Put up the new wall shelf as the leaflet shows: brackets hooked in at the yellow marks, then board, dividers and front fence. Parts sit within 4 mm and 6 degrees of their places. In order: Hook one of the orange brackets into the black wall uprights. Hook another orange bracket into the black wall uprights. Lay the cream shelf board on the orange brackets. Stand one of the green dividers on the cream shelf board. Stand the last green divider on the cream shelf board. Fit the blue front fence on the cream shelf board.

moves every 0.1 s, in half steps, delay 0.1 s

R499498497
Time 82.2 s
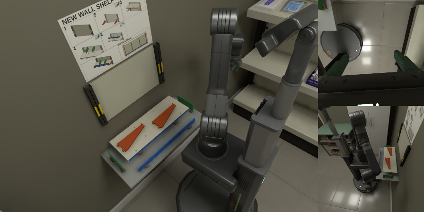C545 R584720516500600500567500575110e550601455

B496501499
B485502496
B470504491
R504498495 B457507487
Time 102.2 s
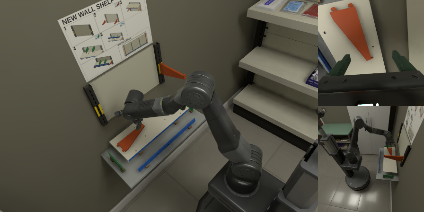C545 R435730452475594522449468580101e518629396

R465536448468482495500
R464534450468482495500
R467530453470484496500
R474528459473486497500
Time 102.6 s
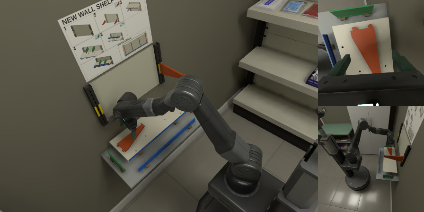C545 R426738441477597496438489577101e509635399

R482520473480490497500
R491510484488494498500
R498504493
hold
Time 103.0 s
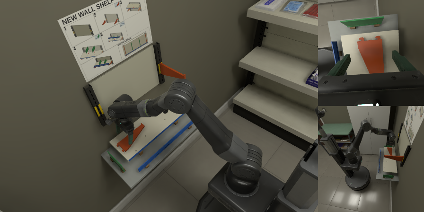C545 R422742436480596482433500574101e503640402

R503498499
hold
R502498501499500502496
R502500501497500503500
R501502498494500504500
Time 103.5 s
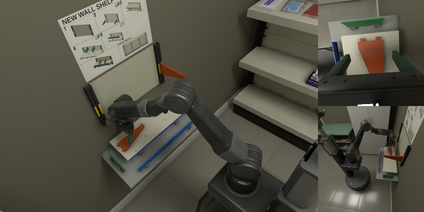C545 R422742436479596481433500574101e503640402

R496506492490500509500
R493510489487500514500
R491514489483500520500
R491516489480498523500
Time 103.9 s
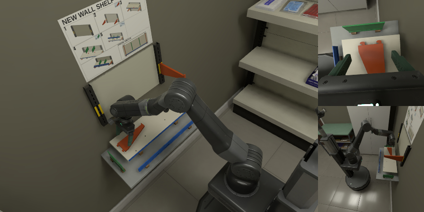C545 R421744434471592474432500574097e503641404

R491518489478498522500
R491520489480500521500
R492522491486500516500
R496526494490500511500
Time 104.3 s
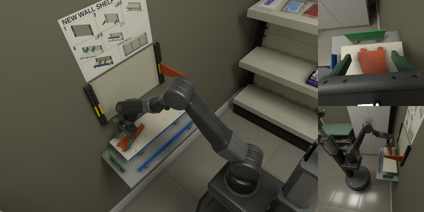C545 R418749432458582461432500573097e503643409

R499526496494500506500
R503518499
R503508499
hold
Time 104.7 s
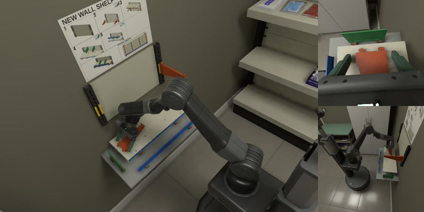C545 R418754431455579458432500573097e501646412

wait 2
R502498501500500500460
R502498501500500500460
R503498499500500500460
R503498499500500500460
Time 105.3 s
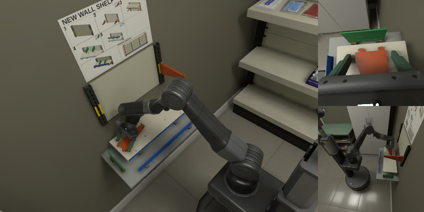C545 R418754431455579458432500573085e501646412

R503498499500500500490
R502498501500500500490
R503492499500500500490
R505480497
R506462494
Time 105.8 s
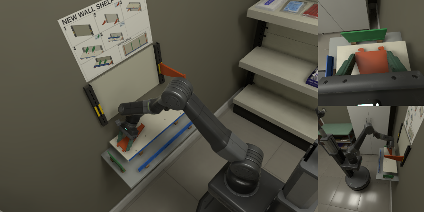C545 R418753431455579458432501573075e502645412

R510444491
R512440489
R511452493
R505472497
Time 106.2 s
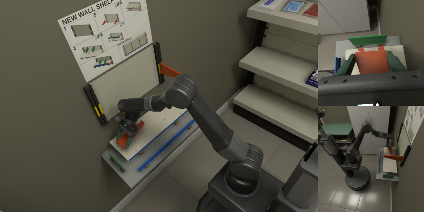C545 R419744429455579458432500573075e506641409

R503488499
R503496499
hold
hold
R503494499504502499500
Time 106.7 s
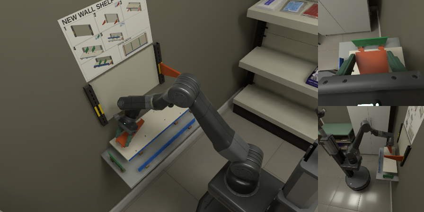C545 R420740429455579457432501573075e508639408

R503490499509506499500
R503484497515512494500
R506480496522516493500
R506474494526520492500
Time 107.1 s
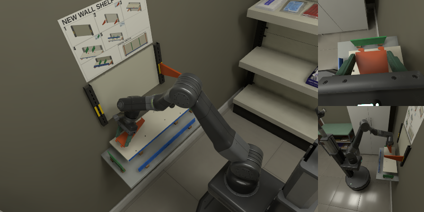C545 R420739429455582464435497576075e509637405

R508470496528522493500
R508470496530522493500
R508470494530522491500
R508470494530522491500
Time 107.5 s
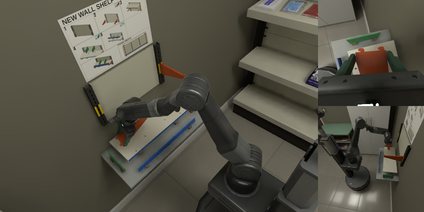C545 R421733428456589488447485584075e515631395

R508468496530522491500
R508468496528524493500
R510468495528524493500
R510468495530522491500
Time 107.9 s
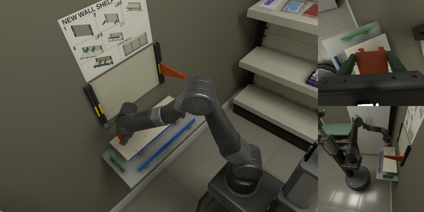C545 R422726426463591518462467587075e519627385

R508466494530522491500
R508466496530522493500
R507466498530522493500
R507466498530522493500
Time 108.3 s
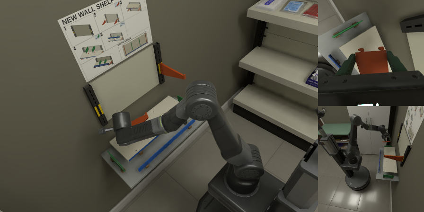C545 R424720425472587541473452583075e518627381

R504466499530522493500
R504468501530522493500
R501468503532520494500
R498466506531520496500
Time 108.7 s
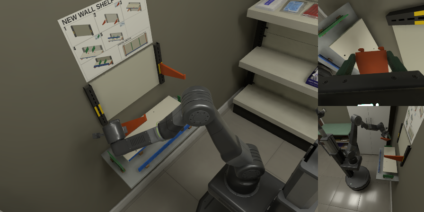C545 R424712425487575565484434573075e513630376

R497466508531520496500
R493468508533518496500
R490468511533518496500
R484470516534516499500
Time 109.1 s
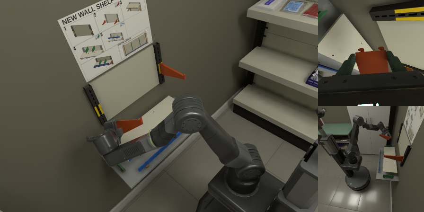C545 R423706427498559580491420559075e507634374

R478470520534514499500
R472472526536512500500
R468474531537510502500
R463476534537508502500
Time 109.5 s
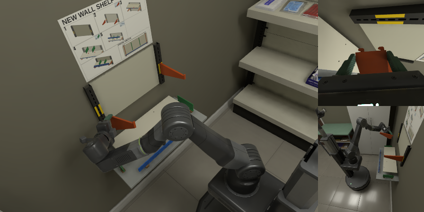C545 R418700431508537593496407537075e496642374

R461476535535506501500
R464478532533506503500
R469480528530506504500
R481484519523504501500
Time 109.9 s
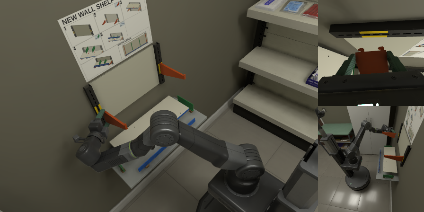C545 R409696438513512598499401512075e485654377

R490490511513502500500
R496492505506500500500
hold
hold
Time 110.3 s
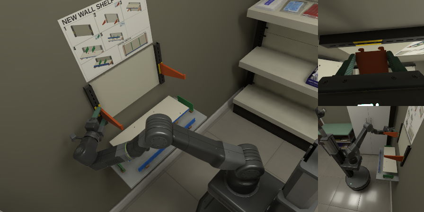C545 R405693441516500599500400500075e480660379

hold
hold
hold
R504496501
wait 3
R500498506498500499500
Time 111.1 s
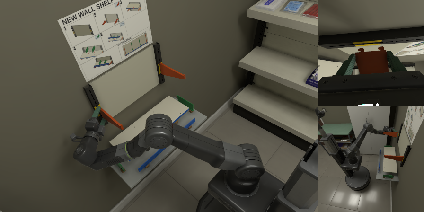C545 R405693441515500599500400500075e480660379

R494498513
R493500515
R492498512
R492496510
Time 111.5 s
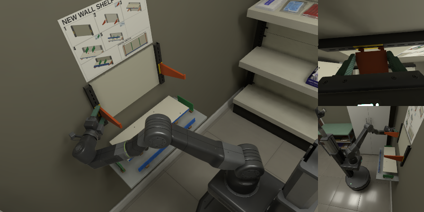C545 R403694444516501599500400501075e479661381

R495498509
R498502506
R501506503
R504508499
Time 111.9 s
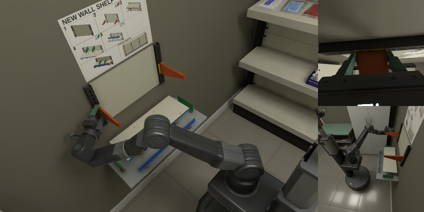C545 R402694445515501599500400501075e478663382

R504508499
R504506499
hold
hold
R504500499498500499517
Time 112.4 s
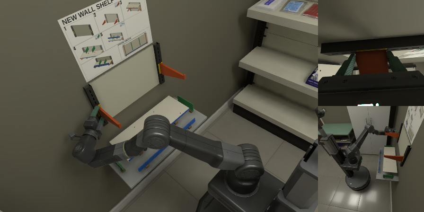C545 R402696446515500599500400500075e478664382

hold
hold
hold
R503498499
hold
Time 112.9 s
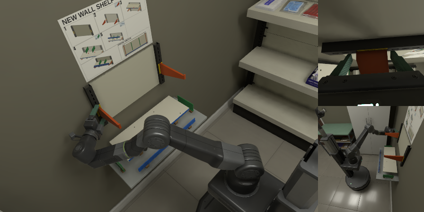C545 R402696445515501599500400501092e478664382

hold
hold
R502498488
R498498474
R500502451
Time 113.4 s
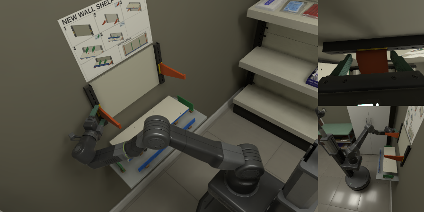C545 R402696444515501599499400501092e478664381

R506510432498498499474
R531522428494492498500
R557534433491488497500
R570542437489486496500
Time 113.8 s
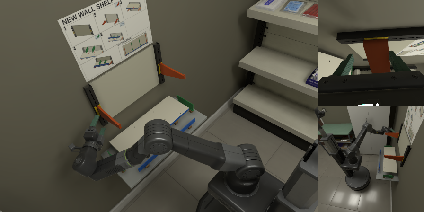C545 R405700430511504599498400504073e480661374

R571546442489486496500
R574550451489488496500
R577554461489488494500
R581556479491486495500
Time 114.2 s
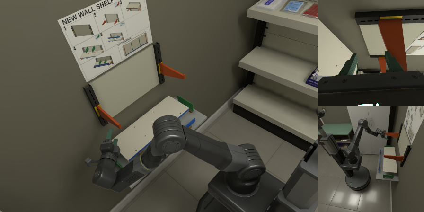C545 R421711418501511599494401511066e490649367

R582558496491486497500
R580560512492488497500
R578560526495488496500
R576558538495488496500
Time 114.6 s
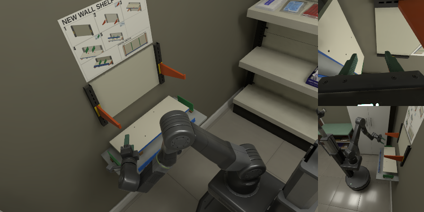C545 R440725419489516598489402515066e498642367

R574556544494488498500
R572556548496490499500
R572554548497490497500
R566550543497490497500
